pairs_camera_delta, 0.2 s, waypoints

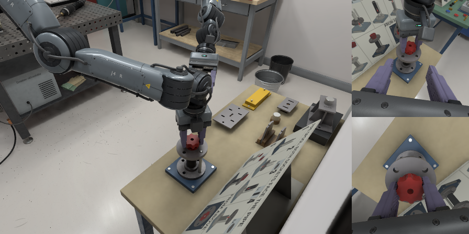R 51 74 742, 1 77 64, 98 -14 15, 45. L 80 -97 790, -17 94 -29, -98 -12 17, 62. Base. Camera 689, -1 -77 -64

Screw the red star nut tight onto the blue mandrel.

R: position x=+0 y=+0 z=+2 rotation rx=+0.3 ry=+13.7 rz=+11.5 grip=-8 | L: position x=+0 y=+0 z=+0 | base forward=+0 left=+0 turn_left=+0.0
